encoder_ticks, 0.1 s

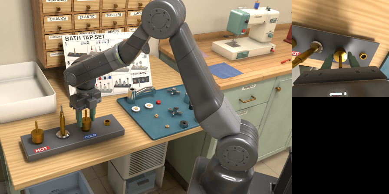R joints 2 46 78 0 56 23, 603 -80 77, 0 0 -100, -42 -91 0, 48. Torso joints 426. Camera 158 769 760, 22 -83 -51, -95 -30 9
2066,2567,2937,2049,2689,2315,48,426

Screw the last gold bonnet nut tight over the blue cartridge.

2065,2567,2937,2048,2690,2026,48,426
